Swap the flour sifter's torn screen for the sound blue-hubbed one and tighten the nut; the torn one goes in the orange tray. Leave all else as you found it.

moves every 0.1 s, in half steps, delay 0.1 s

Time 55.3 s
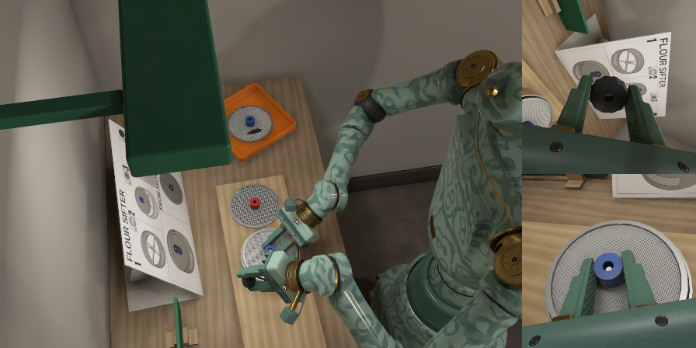C557 R502867426429554454446500584027e571829517 L490813385423560522448421534034e576823335

R500498500
hold
hold
hold
hold
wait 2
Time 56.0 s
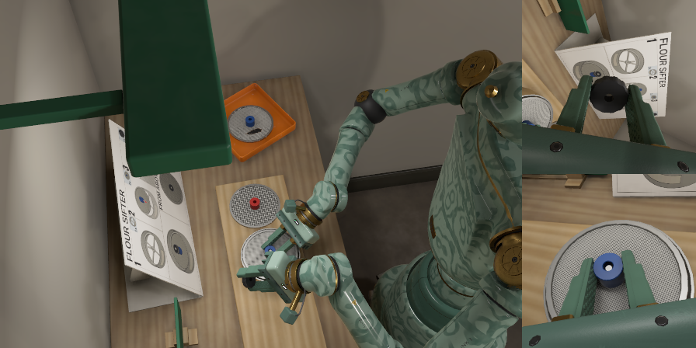C557 R502867426429554454446500584027e571829517 L490813385423560522448421534034e576823335

R500496500
R500492500
R500492500
hold
R501500499
R501506499
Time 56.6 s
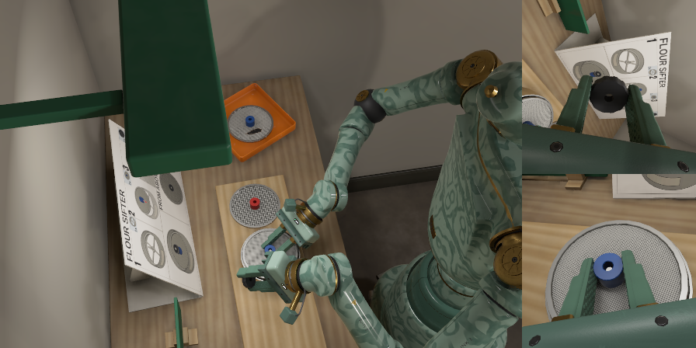C557 R502866426429554454446500584027e570829517 L490813385423560522448421534034e576823335

R501510499
R500510500
R500498500
hold
hold
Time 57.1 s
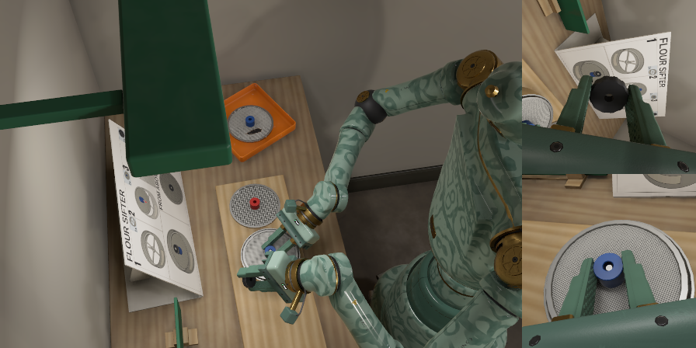C557 R502867426429554454446500584027e571829517 L490813385423560522448421534034e576823335

hold
hold
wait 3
R501500501
R501502501
R501508501
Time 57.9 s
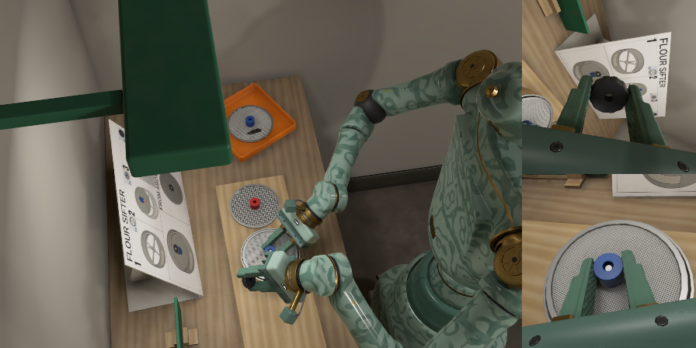C557 R502867426429554454446500584027e571829517 L490813385423560522448421534034e576823335

R501510499
R501510499
R503508500
R501510501
R501510501
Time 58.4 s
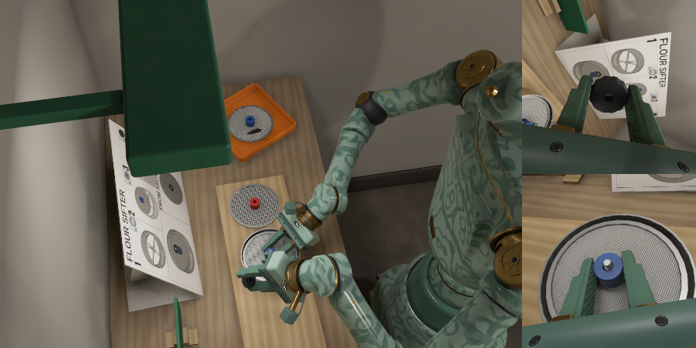C557 R502870426429554454446500584027e571830516 L490813385423560522448421534034e576823335

R500510500
R501510499
R503510500
R501506501
hold
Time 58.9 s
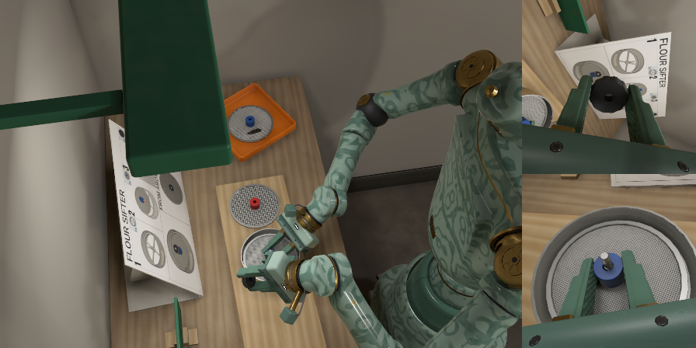C557 R502873426429554454446500584027e572831516 L490813385423560522448421534034e576823335

hold
R500498500
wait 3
R500500500500500500521 L506512516498498491500
R501496501 L509528532497496481500
R507476505 L511542546495494473500
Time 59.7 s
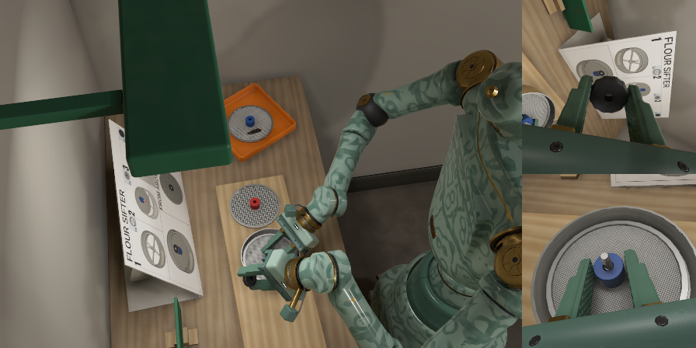C557 R502873426429554454446500584046e572831515 L491815387425563520445424534034e576822336

R509452510500502500500 L515550553495494467500
R513430523500504500500 L519552558494494466500
R512422540500508500500 L520552559492494464500
R504440571501514499500 L520550559492494464500
R496466595500522497500 L520550559495494464500
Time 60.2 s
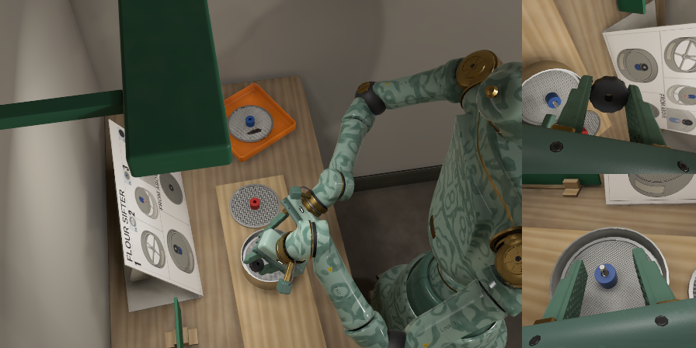C557 R504858433427554457449500586048e571827522 L495828401447584512422447534034e567821348

R491486607500526497500 L519552558495494464500
R486494611500528497500 L519550558494492466500
R485498612501528499500 L522548558494492466500
R487498613501528499500 L522548558494494466500
R489498611500528497500 L521550557494494466500
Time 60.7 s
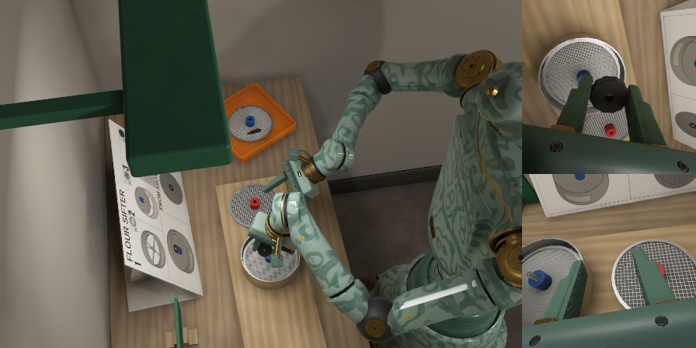C557 R501855462421556476471500596048e578824538 L500842417477597504407477530034e559817365

R489496611500528497500 L519552552496494469500
R487498613501528499500 L515556541497496476500
R489498611501526499500 L508558525498498486500
R491496607501526499500 L505554512499498493500
R491496601501526499500 L504546504
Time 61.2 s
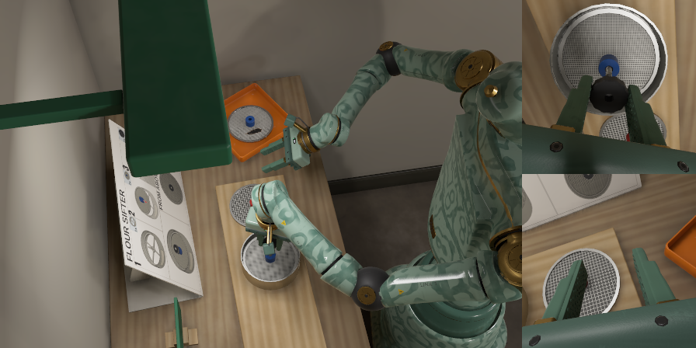C557 R498854492418558496496501600048e586819550 L504858428500600500404500527034e557814381

R492498587501522499500 L501530501
R494498569501518499500 L500514500
R498498540500510500500
hold
hold
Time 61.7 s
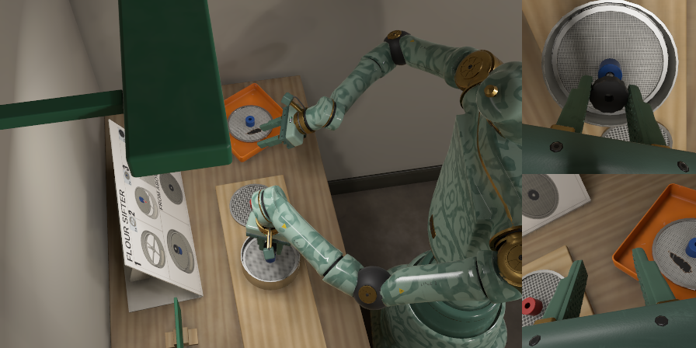C557 R497854510419558509511500599048e591815557 L504863428500600500404500527034e559817382

hold
hold
hold
R500498497 L501498499
hold
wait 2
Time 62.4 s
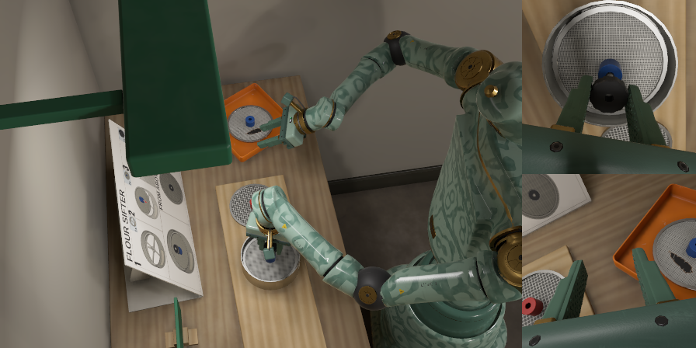C557 R497854509419558509511500599048e591815556 L504863428500600500404500527034e559817382

L500500500
L500504500
L501508499
L501510499
L500510500
L501512501
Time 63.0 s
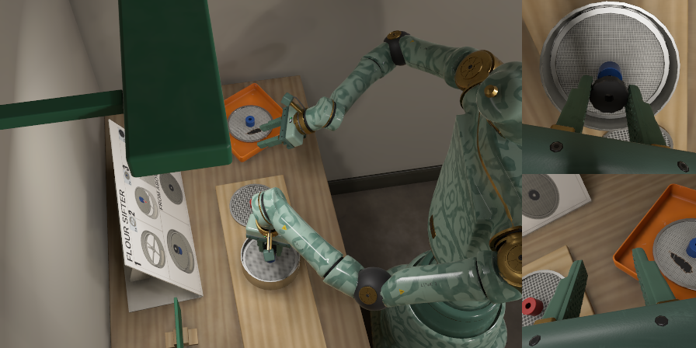C557 R497854509419558509511500599048e591815556 L504865428500600500404500527034e559817382

L503512500
L503510500
L501496499
hold
hold
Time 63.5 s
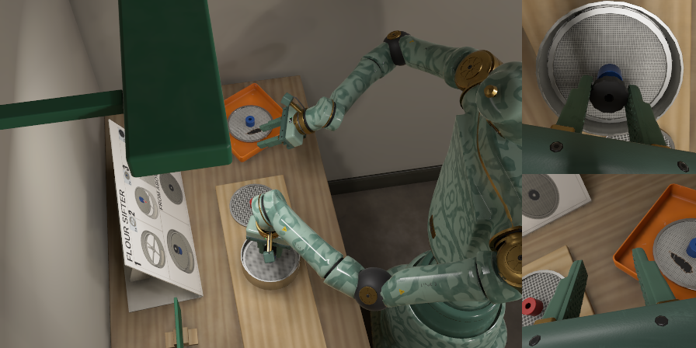C557 R496854509419558509511500599048e591815556 L504866428500600500404500527034e559818382

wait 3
L501500501
hold
hold
L501500499
hold
L503500497
L503500500
hold
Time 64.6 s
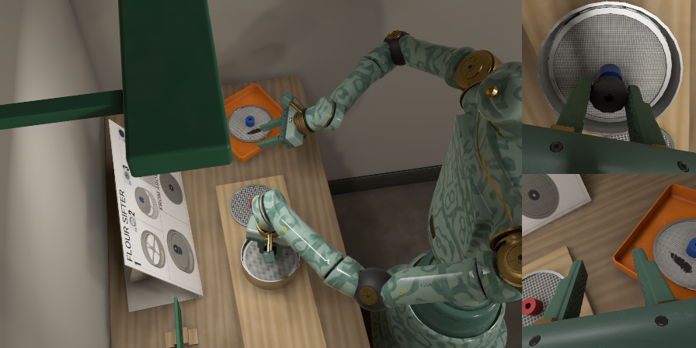C557 R496854509419558509511500599048e591815556 L504867428500600500404500527034e559818382

L503500503
hold
L500500503
hold
L500498500
L500498497
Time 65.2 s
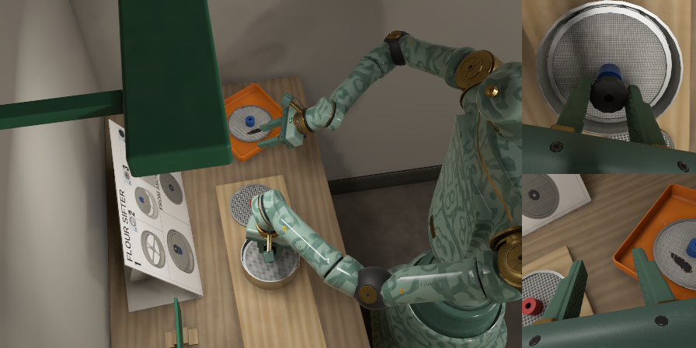C557 R497854509419558509511500599048e591815556 L504867428500600500404500527034e559818383

L503500497
hold
L501502501
L501506501
L501510501
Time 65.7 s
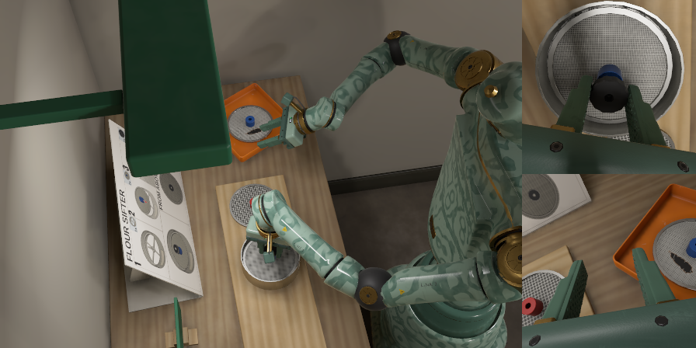C557 R497854509419558509511500599048e591815556 L504867428500600500404500527034e559818382

L501512499
L501510499
L503510500
L503514500
L500500500
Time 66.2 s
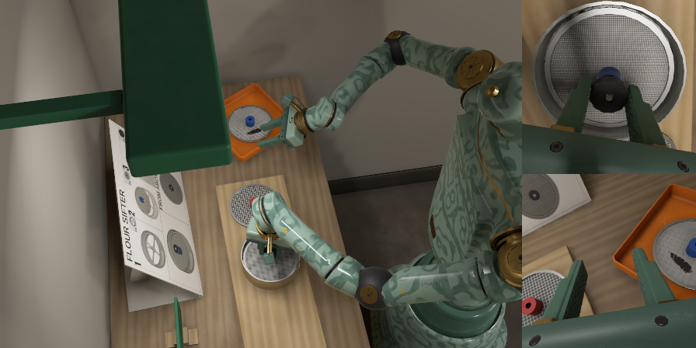C557 R497854509419558509511500599048e591815556 L504869428500600500404500527034e560818383

hold
hold
hold
hold
hold
L503502500500550500500
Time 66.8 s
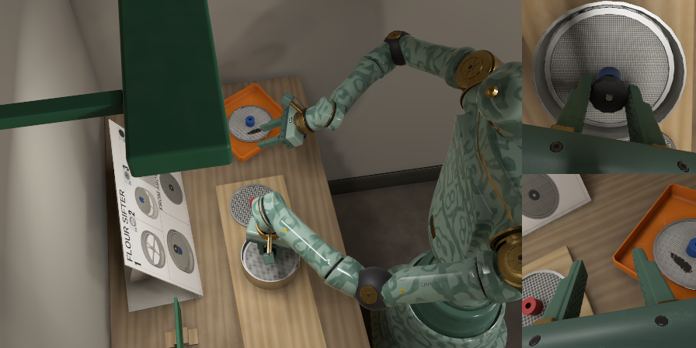C557 R497854509419558509511500599048e591815556 L504869428500600500404500527034e560819383

L503504500500598500500
L503504500499616499500
L503506500499618499500
L503506500499620499500
L501508499499620499500
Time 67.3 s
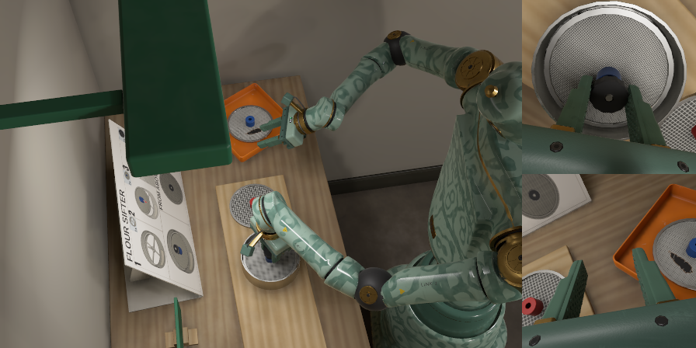C557 R497854509419558509511500599048e591815556 L504869428500600500451500587034e559818382

L501508499499620499500
L501508499499620499500
L501508499499620499500
L501508499499618499500
L501508499499618499500
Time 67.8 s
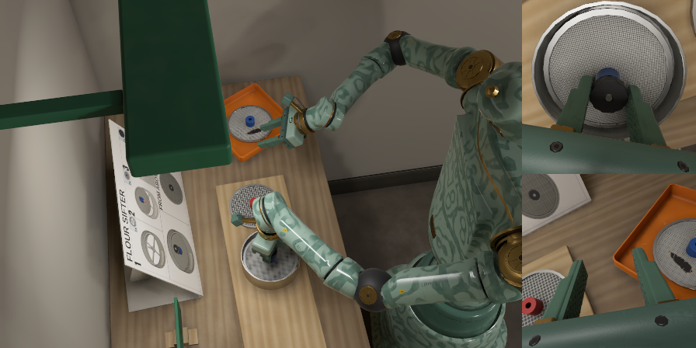C557 R497854509419558509511500599048e591815556 L504869428500600500556500583034e559817381

L501508499499620499500
L501508499499620499500
L501508499499620499500
L501508499499620499500
L501508499499618499500
